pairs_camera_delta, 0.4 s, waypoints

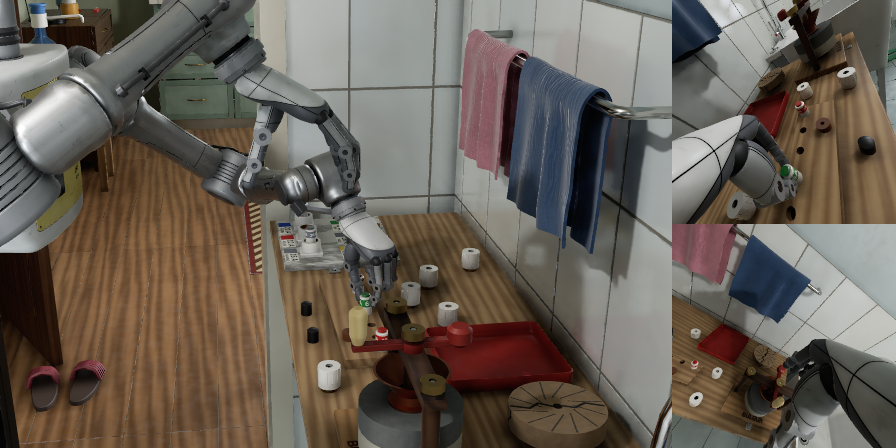R -47 -58 1082, 0 94 35, 100 2 -4, 104, tips 9 -10 133, 25 112 135, 7 113 135, -11 113 131. L 57 131 1547, 0 94 35, -70 -25 67, 9, tips 15 -31 134, 17 -65 135, 7 -47 80, -11 -44 71. Base. Camera 1492, 0 -94 -35

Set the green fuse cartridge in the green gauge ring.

R: position x=+0 y=+0 z=+0 rotation rx=+0.0 ry=+0.0 rz=+0.0 | L: position x=+0 y=-12 z=-4 rotation rx=+0.3 ry=-0.6 rz=+0.2 grip=-9 thumb thumb_x=+2 thumb_y=-20 thumb_z=-6 index index_x=+3 index_y=+19 index_z=-7 middle middle_x=+0 middle_y=+0 middle_z=-6 ring ring_x=+0 ring_y=+0 ring_z=-5 | base forward=+0 left=+0 turn_left=+0.0
